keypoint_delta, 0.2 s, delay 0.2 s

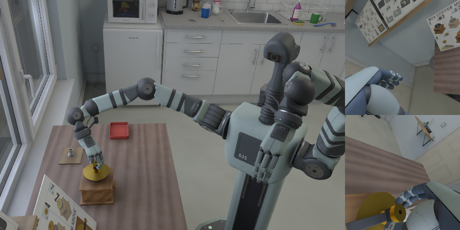R -248 855 949, 1 100 1, 69 0 -72, 33, tips 13 17 105, 21 61 106, 5 63 105, -8 35 50. L 263 518 593, 0 100 0, 57 0 82, 81, tips 13 10 103, 18 -89 104, 3 -89 105, -11 -90 102. Base. Camera 1023, 4 54 84, 100 -7 0

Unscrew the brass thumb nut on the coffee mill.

R501500499540500518459501481t500499500i500500500m500499500r500499504 L501500499500500500500501500 B500500500
